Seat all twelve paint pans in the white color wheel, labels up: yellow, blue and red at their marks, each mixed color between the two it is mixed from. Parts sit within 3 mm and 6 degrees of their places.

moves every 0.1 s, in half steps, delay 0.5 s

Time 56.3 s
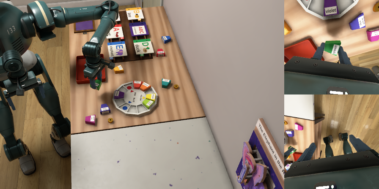C547 R383741461499600501415500448110e312696439 L447775518500600501463500407044e458719591

L603502450500452497500
L592504455500456497500
L567508468500468497500
L540510480500482497500
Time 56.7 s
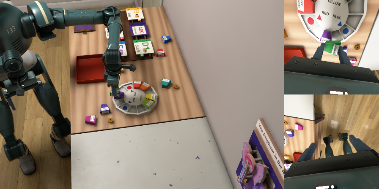C547 R383740461499600500415500448110e312696439 L471775507499600501500501400044e460722579

L520514490500492497500
L507518498
L500518500
L500512500
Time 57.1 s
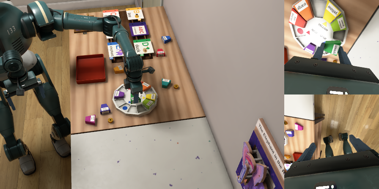C547 R383740461499600500415500448110e312696439 L491775497499600500533501406044e460724564

L500506500
L500504500
hold
hold
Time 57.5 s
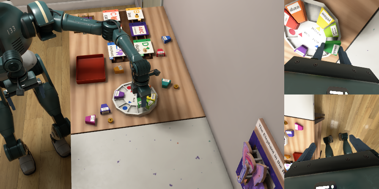C547 R383740461499600501415500448110e312696439 L495779495500600500539500408044e460725561

hold
L500506500
L499512502
L499520502498500499500
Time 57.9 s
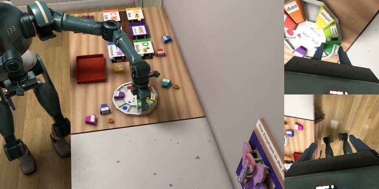C547 R383740461499600501415500448110e312696439 L495780495500600500539500408044e460725561

L499524502
L500524500
L500520500
L500516500
L500510500
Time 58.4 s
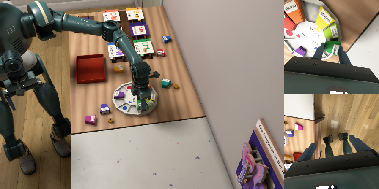C547 R383740461499600501415500448110e312696439 L495782495500600500538500408044e460726562

L500506500
hold
hold
L500500500500500500512
